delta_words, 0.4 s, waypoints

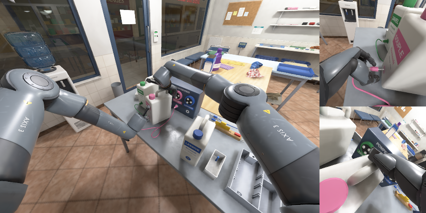R 52 417 595, 1 100 -2, 53 1 85, 0, tips 58 89 64, 27 89 124, 6 87 124, -16 89 120. L -101 538 513, 44 77 47, 82 -14 -56, 17, tips 17 -23 124, 26 -69 125, 6 -44 75, -13 -40 66. Base. Camera 1476, 0 63 77, 100 0 0

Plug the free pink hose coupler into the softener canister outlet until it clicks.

R right 2 up 3 away 1 tipaway 1t500499502i500498500m500500500r500500500 L left 8 up 21 near 1 tipaway 7 cw 8 tipright 5 close 1t500500499i500500499m500500500r500500500 B500500500
